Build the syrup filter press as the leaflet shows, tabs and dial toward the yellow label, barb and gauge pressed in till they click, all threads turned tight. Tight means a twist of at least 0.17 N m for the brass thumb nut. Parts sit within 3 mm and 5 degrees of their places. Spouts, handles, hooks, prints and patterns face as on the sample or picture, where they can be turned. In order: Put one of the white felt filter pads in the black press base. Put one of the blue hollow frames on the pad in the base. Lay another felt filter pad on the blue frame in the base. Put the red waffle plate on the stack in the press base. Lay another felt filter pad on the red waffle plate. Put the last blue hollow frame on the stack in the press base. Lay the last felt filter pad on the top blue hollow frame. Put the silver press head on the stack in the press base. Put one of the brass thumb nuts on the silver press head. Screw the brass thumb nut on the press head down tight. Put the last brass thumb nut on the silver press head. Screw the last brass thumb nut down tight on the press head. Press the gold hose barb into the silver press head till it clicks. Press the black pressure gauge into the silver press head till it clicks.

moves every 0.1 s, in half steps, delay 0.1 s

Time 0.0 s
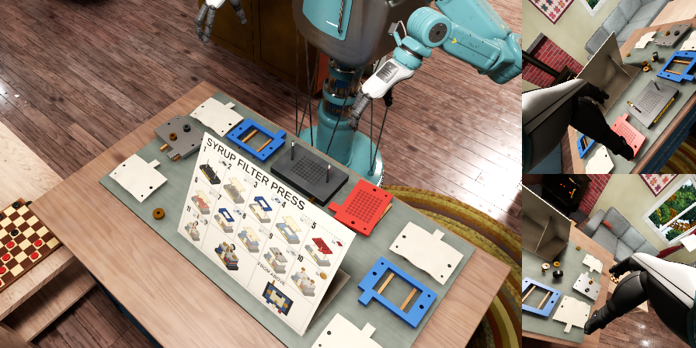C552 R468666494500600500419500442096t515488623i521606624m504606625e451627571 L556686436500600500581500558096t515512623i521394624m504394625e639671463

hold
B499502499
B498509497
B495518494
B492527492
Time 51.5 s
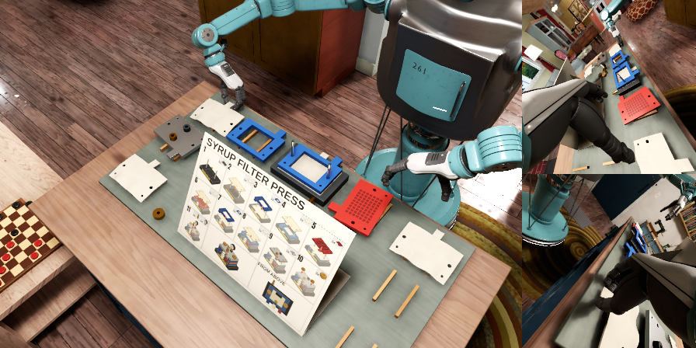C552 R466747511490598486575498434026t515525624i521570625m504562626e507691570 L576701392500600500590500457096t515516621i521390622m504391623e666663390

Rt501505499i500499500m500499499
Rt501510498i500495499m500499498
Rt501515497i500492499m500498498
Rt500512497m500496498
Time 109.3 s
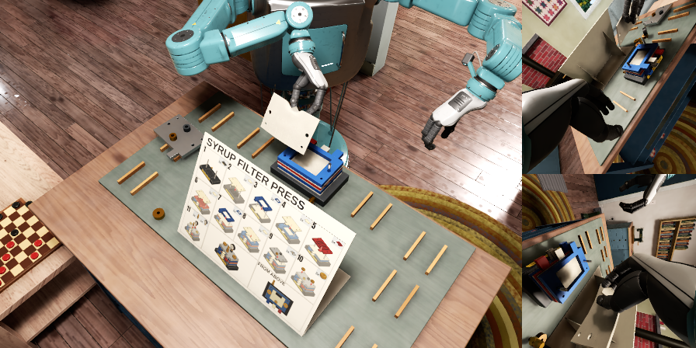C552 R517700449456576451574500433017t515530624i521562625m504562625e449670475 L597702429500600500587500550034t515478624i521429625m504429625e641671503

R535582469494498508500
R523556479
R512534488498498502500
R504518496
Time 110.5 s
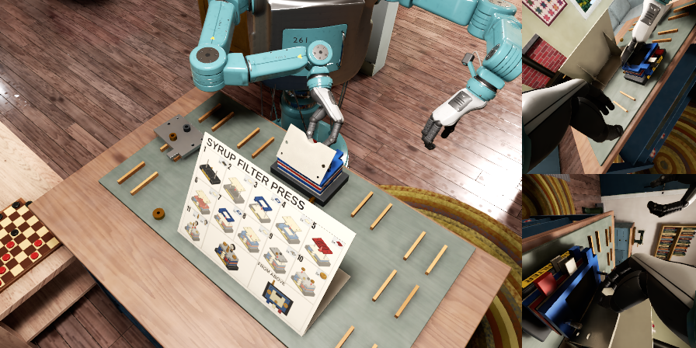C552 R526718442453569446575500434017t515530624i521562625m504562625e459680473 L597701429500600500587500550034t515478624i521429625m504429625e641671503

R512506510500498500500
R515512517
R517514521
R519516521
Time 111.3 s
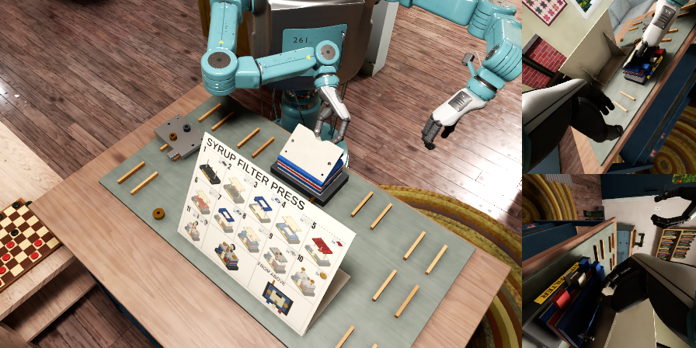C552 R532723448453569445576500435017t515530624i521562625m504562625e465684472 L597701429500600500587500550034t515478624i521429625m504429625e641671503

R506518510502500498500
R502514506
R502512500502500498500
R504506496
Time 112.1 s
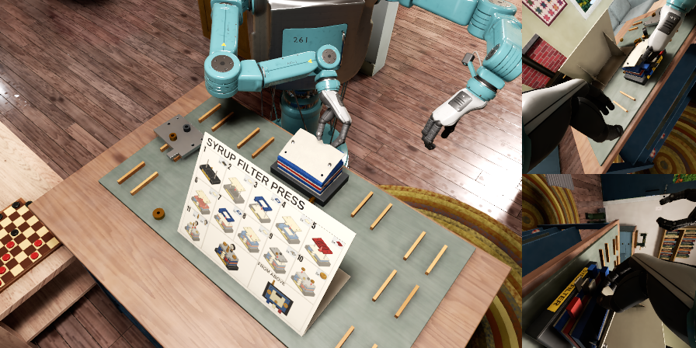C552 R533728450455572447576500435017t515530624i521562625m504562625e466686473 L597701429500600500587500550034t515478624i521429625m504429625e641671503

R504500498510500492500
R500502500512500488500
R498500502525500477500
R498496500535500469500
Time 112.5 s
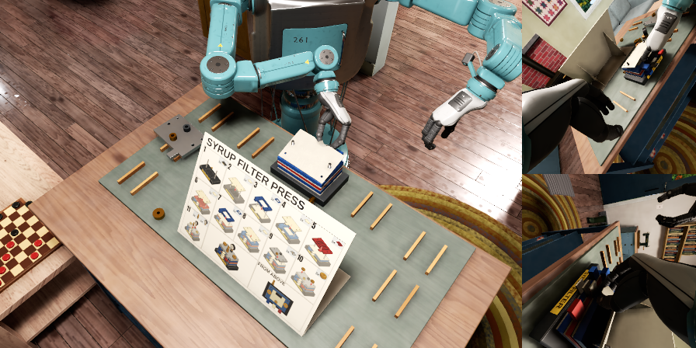C552 R534729450459578453576500435017t515530624i521562625m504562625e463687473 L597702429500600500587500550034t515478624i521429625m504429625e641671503

R498496500527500477500
hold
hold
hold
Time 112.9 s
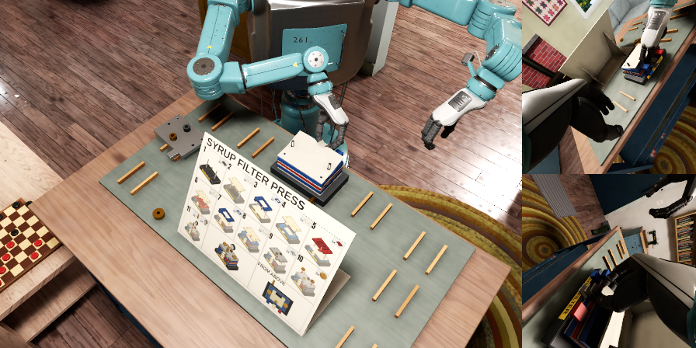C552 R534728451472590468576500435017t515530624i521562625m504562625e456689474 L597701429500600500587500550034t515478624i521429625m504429625e641671503

hold
R500500498510500490500
R500500498521500481500
R496498496531500473500
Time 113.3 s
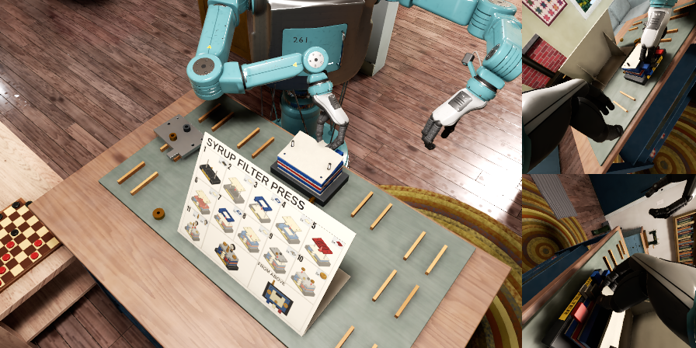C552 R534729451474592470576500435017t515530624i521562625m504562625e455689475 L597702429500600500587500550034t515478624i521429625m504429625e641671503

R496498496533500471500e458508512
R496498496529500475500
R496498498519500483500t501510497i499493498m501497499
R496498498510500492500t500504499i500498499m500499499
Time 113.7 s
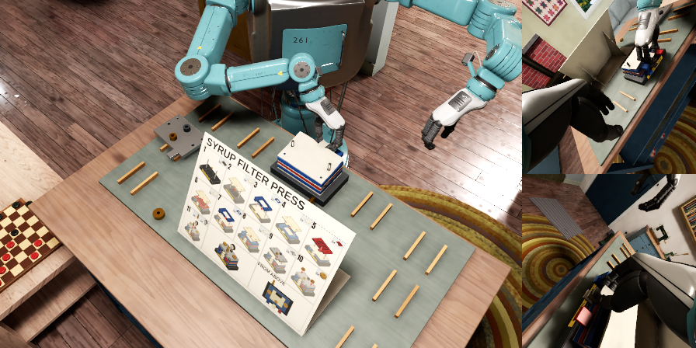C552 R535728451492599491576500435017t516530624i521562625m504562625e448691477 L597702429500600500587500550034t515478624i521429625m504429625e641671503

Rt500499500i500501500m500501500
R500500498500500500500i500501500m499501500
Rt500498500i500501500m500502500
Rt500498500i500502500m500503500
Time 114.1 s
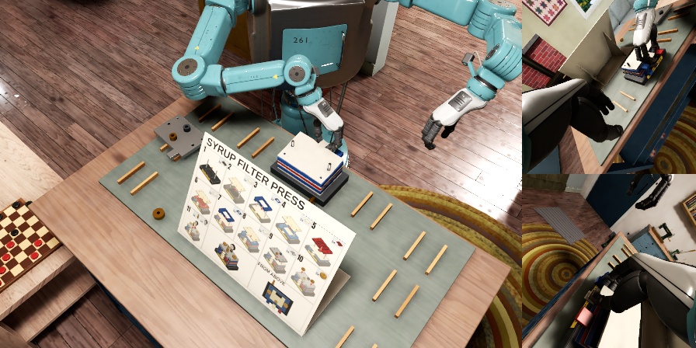C552 R534728451495600495576500435020t516528625i521563626m504563625e446692478 L597701429500600500587500550034t515478624i521429625m504429625e641671503

Rt500494500i500506500m500506500
Ri500507500m500509501
Rm500508501
Rm500505500
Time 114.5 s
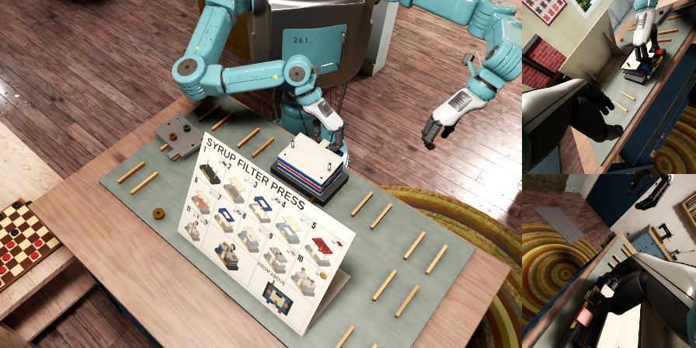C552 R534728451495600495576500435030t516524625i521569626m504569625e446692478 L597701429500600500587500550034t515478624i521429625m504429625e641671503

Rm500500499
Rm500498500
hold
hold
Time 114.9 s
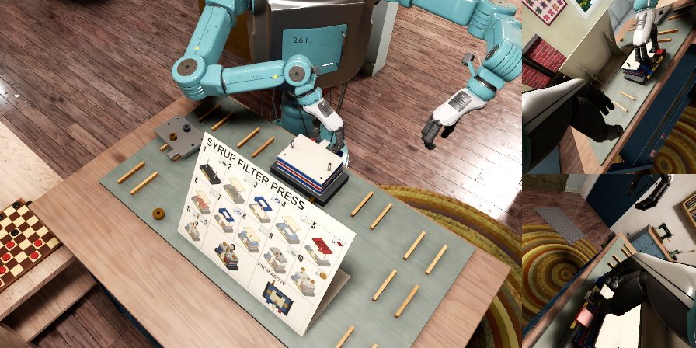C552 R534728451495600495576500435035t516522625i521571626m504573625e446692478 L597701429500600500587500550034t515478624i521429625m504429625e641671503

hold
R500484500
R500468500
R500464500
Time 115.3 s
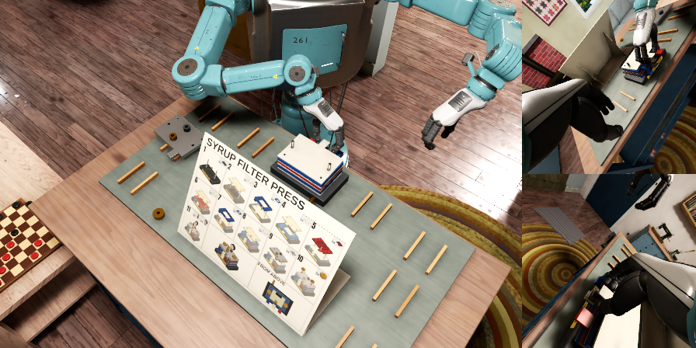C552 R534727451495600495576500435034t516522625i521571626m504572626e446691478 L597702429500600500587500550034t515478624i521429625m504429625e641671503

R500472500
R500484502
hold
R500500500
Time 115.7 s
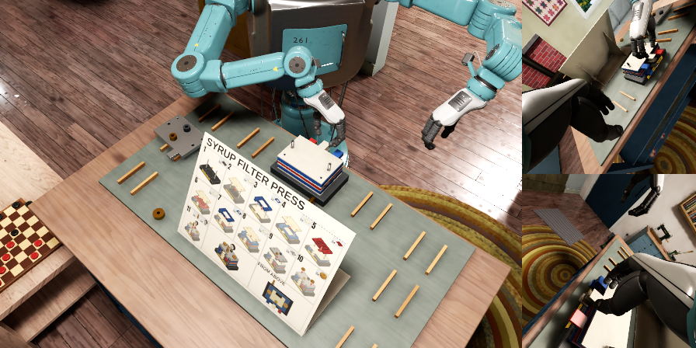C552 R534721451495600495576500435034t516522625i521571626m504572626e447688477 L597701429500600500587500550034t515478624i521429625m504429625e641671503

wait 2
Rt500499500i500502500
Rt499492501i501510502m500506501
Rt499480501i502522501m501517501
Rt500471500i502526500m502527501
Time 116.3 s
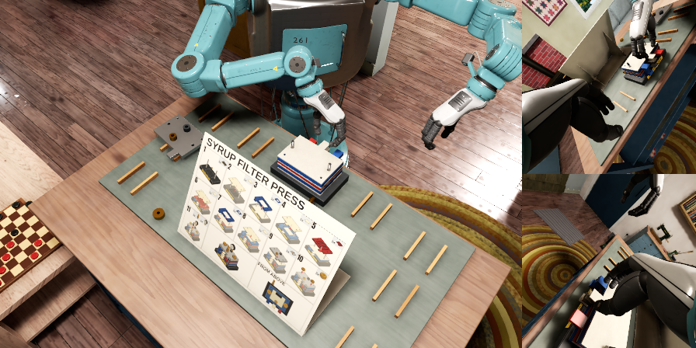C552 R534721451495600495576500435044t515518625i522578627m504575626e447688477 L597701429500600500587500550034t515478624i521429625m504429625e641671503

Rt500474497i502523497m502528499
Ri501514497
hold
hold
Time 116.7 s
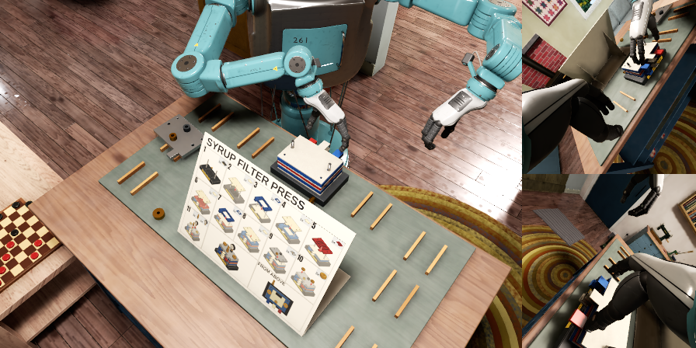C552 R534721451495600495576500435096t515489623i524605625m506605626e447688477 L597701429500600500587500550034t515478624i521429625m504429625e641671503

hold
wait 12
R488492506500494498500t500510502i500496501m500496500
R471486515498486496500t500516502i500490501m500490500
R447484526498478496500t500517501i500488501m500489500
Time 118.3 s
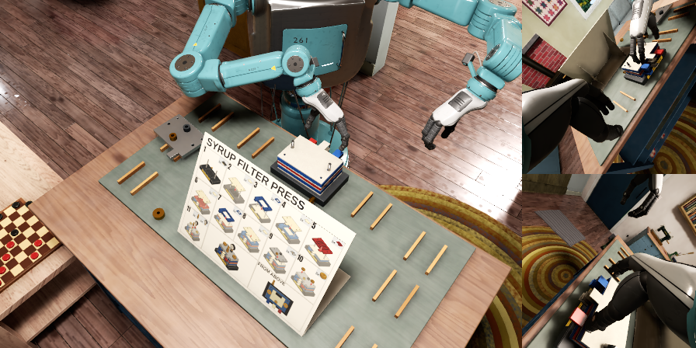C552 R533720452496600494578499437095t515493624i524603625m506604626e446688477 L597702429500600500587500550034t515478624i521429625m504429625e641671503

R427488537498470496500t500512500i500488500m500489500
R402498542498462494500t500511500i500489500m500488500
R382510544500458492500t500507500i500489500m500488500
R372518541500456492500t500506500i500490500m500489500
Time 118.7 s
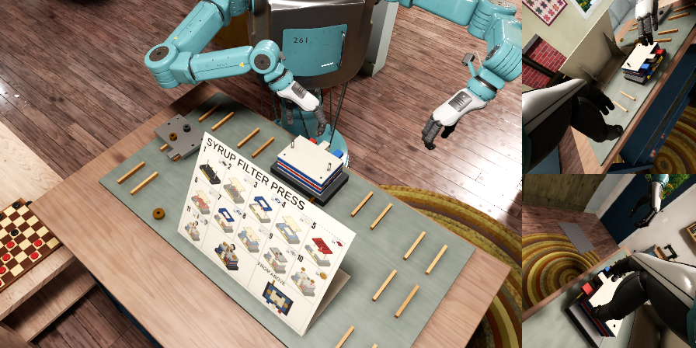C552 R516719459502600492590495457063t515510625i524587626m506589626e428688486 L597702429500600500587500550034t515478624i521429625m504429625e641671503

R369520535500456492500t501506500i500501500m500501500
R369520529502456492500t500501500i500499500m500498500
R367520523502454490500i500498500m500498500
R365518517502452490500t500504499i500494499m500494499
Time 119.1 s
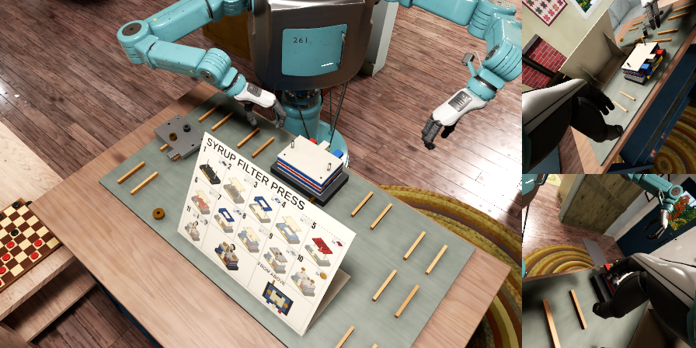C552 R490723466510599494599489486053t515515625i524583626m506583626e406686509 L597701429500600500587500550034t515478624i521429625m504429625e641671503

R363514515502452490500t500499500i500498500m500497500
R363512511504450490500t500499500
R364512509506448492500
R364514507506446492500e504502488
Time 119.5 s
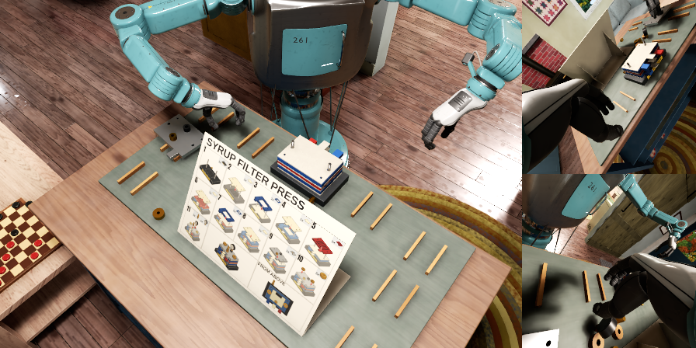C552 R462726469518598501596482520050t515515624i524580626m506579626e399681523 L597701429500600500587500550034t515478624i521429625m504429625e641671503

R368516505506446492500
R380516501506452494500
R396516502508458496500
R424512501506468498500
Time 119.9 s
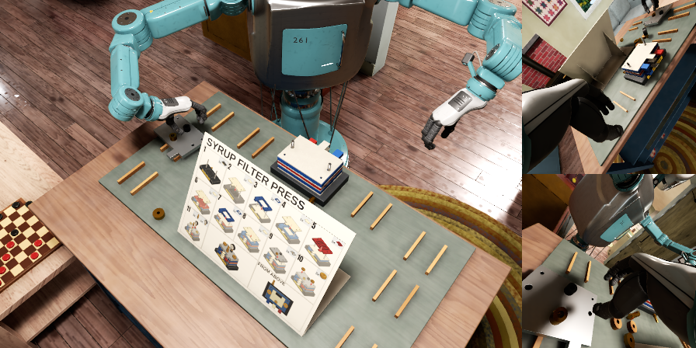C552 R436728470522597511582475551050t515514624i524580626m506579626e401683519 L597701429500600500587500550034t515478624i521429625m504429625e641671503

R450510500504478500500e513500472
R464508499504484500500e509476474
R468506499504488500500e509466478
R474504499502490502500e507470482
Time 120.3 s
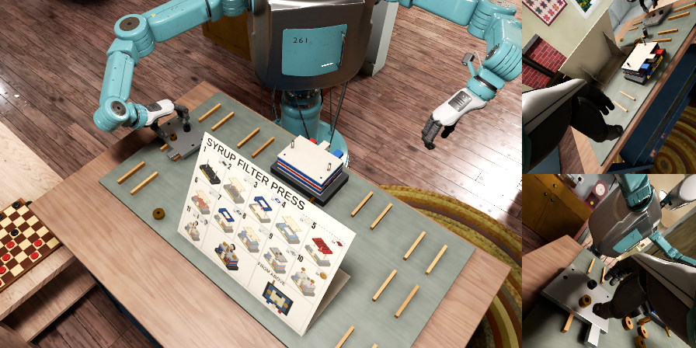C552 R426730471522596518573472563050t515514624i524580626m506579626e404683513 L597702429500600500587500550034t515478624i521429625m504429625e641671503

R482502501500494502500e502478488
R490502500e502488494
hold
R498500502
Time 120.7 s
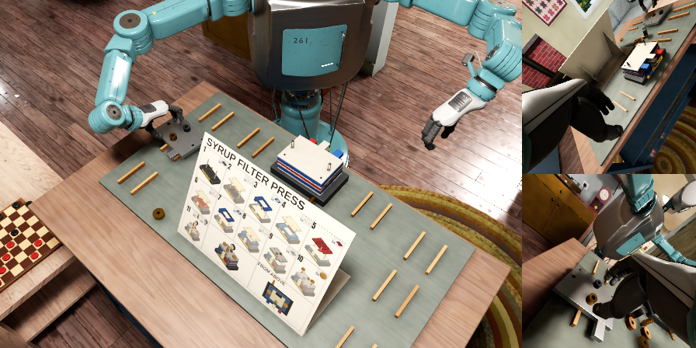C552 R422731470521596518571472565050t515514624i524580626m506579626e404678510 L597701429500600500587500550034t515478624i521429625m504429625e641671503

hold
hold
R500500500500498500500
R500500500
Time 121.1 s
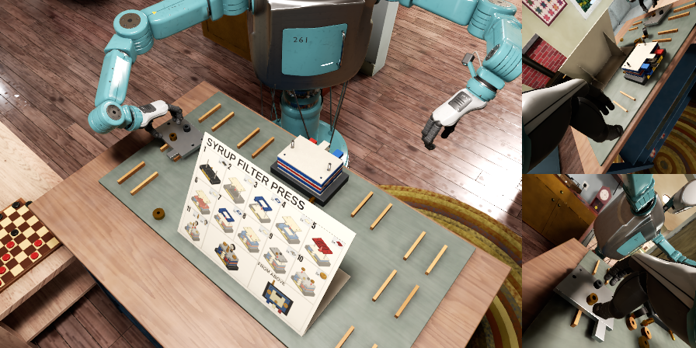C552 R422731471520596519571472565050t515514624i524580626m506579626e405678510 L597702429500600500587500550034t515478624i521429625m504429625e641671503

hold
hold
R500516500
R500532500
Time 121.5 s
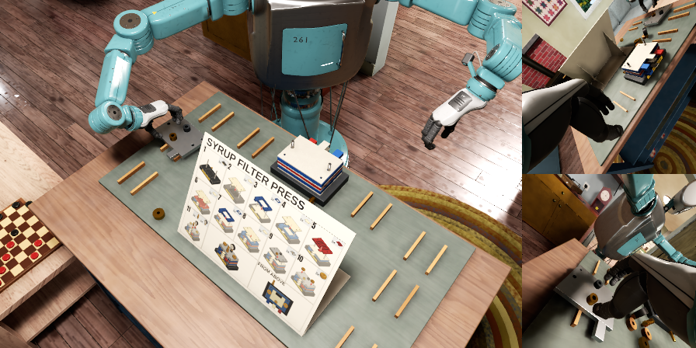C552 R422731471520596519570472566050t515514624i524580626m506579626e405678510 L597701429500600500587500550034t515478624i521429625m504429625e641671503

R500544500
R500546500
R502540500
R500526500t500503500i500497500m500497500
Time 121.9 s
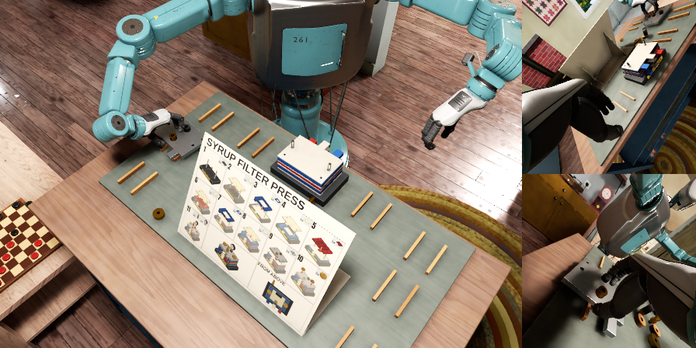C552 R422740471520596519570472566050t515514624i524580626m506579626e406681508 L597701429500600500587500550034t515478624i521429625m504429625e641671503

R500514500t500508500i500491500m500491500
R500508500t500512500i500488500m501488500
Rt500511500i500487500m501487500
Rt500510500i500494500m500494500
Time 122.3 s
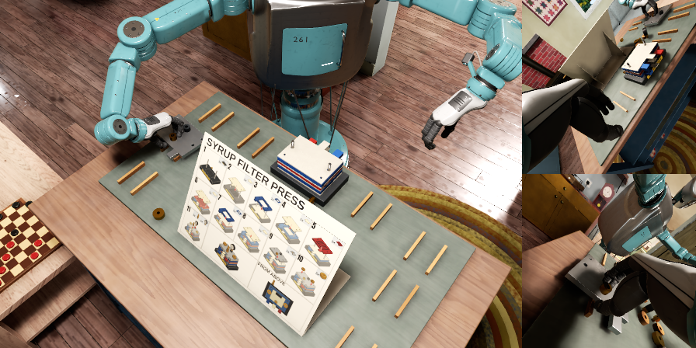C552 R422742470520596518570473566032t515523624i524570626m506570626e406682508 L597701429500600500587500550034t515478624i521429625m504429625e641671503

Rt500501500i500498499m500498499
Rt501509497i499495498m499495497
Rt501517495i498491497m499491496
R500498502t502519494i498490497m499490496
R500486502t502520494i499489497m500489496
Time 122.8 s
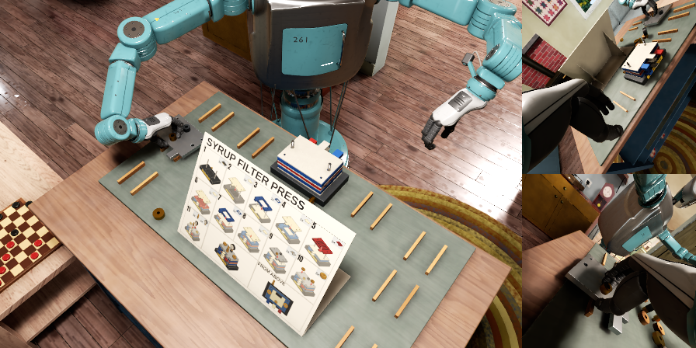C552 R422742470520596518570473566028t515525624i524568625m506567625e406682508 L597702429500600500587500550034t515478624i521429625m504429625e641671503

R500474502
R502470500
R500474500t501519495
R500484500
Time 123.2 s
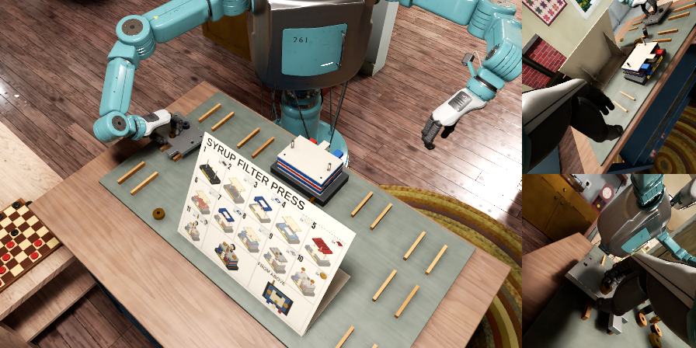C552 R422739471520596518570473566027t515525624i525568625m506567625e406681509 L597701429500600500587500550034t515478624i521429625m504429625e641671503

hold
hold
hold
R508486502502506498500
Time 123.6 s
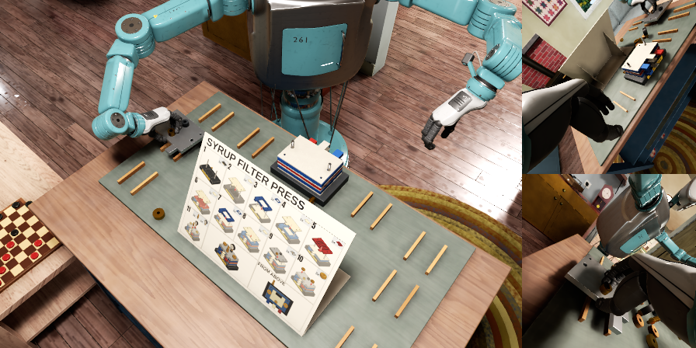C552 R422737471520596518570473566027t515525624i525567625m506567625e405681509 L597701429500600500587500550034t515478624i521429625m504429625e641671503

R516470505502514498500
R528450509500524500500
R542438514500532500500
R559430516500542498500
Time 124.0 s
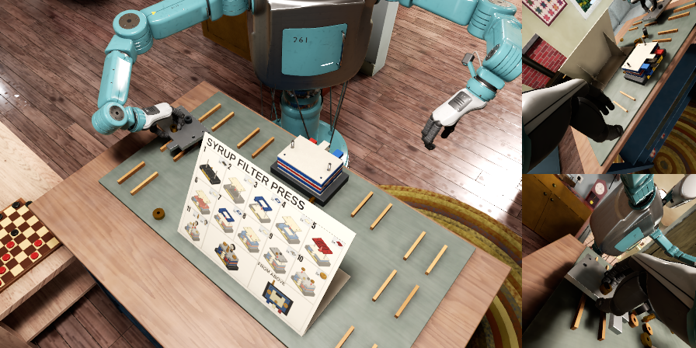C552 R425732471522596517576473559027t515525624i525567625m506567625e403679513 L597702429500600500587500550034t515478624i521429625m504429625e641671503

R574430513500552498500
R586438505500556498500
R596452496502558498500
R601468482502556498500t503520494
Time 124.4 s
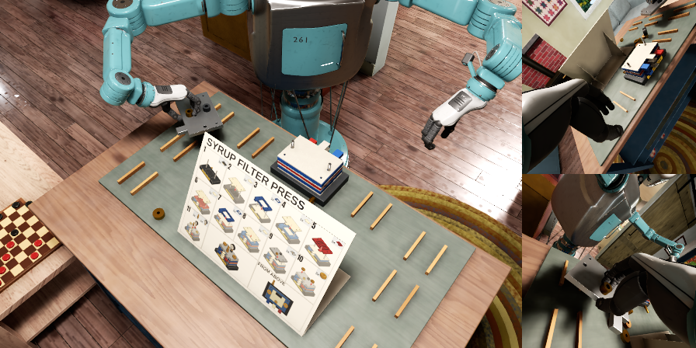C552 R440719474525596508592474530027t515525624i525567625m506567625e397675528 L597701429500600500587500550034t515478624i521429625m504429625e641671503

R601478470500556498500
R602486462498556498500
R600488456498556498500
R596490450500558498500
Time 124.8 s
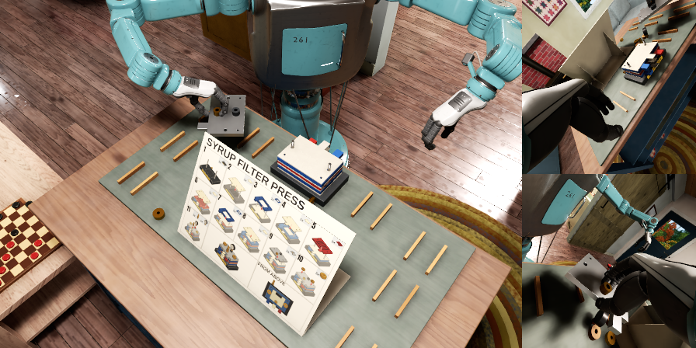C552 R461714468526597498596474492027t515525624i525567625m506567625e396674532 L597702429500600500587500550034t515478624i521429625m504429625e641671503

R592488447500560498500
R584486453498558498500e510496456
R574484461496554498500
R565484464496552498500
